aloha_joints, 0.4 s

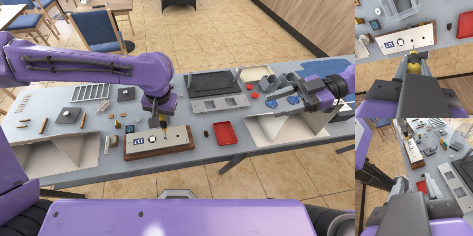R joints 99 96 89 110 -4 -100 -44, 400 -316 323, 0 82 -57, 100 -1 0, 56. L joints 127 31 70 119 -37 -89 93, 380 50 270, 3 -1 -100, -23 -97 0, 32. Torso joints 840. Base. Head 0 57. Camera 120 0 682, 54 0 -84, 0 -100 0
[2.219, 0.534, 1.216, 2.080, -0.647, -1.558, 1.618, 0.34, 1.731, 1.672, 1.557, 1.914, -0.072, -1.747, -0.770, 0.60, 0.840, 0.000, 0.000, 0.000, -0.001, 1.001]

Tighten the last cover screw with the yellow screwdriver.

[2.412, 0.199, 1.069, 1.894, -0.452, -1.367, 2.479, 0.00, 1.732, 1.672, 1.558, 1.914, -0.071, -1.748, -0.769, 0.60, 0.839, 0.000, 0.000, 0.000, 0.000, 0.999]
